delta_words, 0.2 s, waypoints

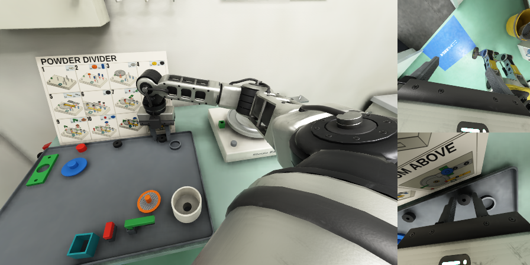R -137 397 417, 0 100 0, 100 0 2, 38. L -428 224 -287, 0 100 0, 68 0 73, 110. Base. Head -47 42. Camera 421, 0 67 74, 100 0 0

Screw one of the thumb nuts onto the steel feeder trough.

R close 23 L right 0 B500500500
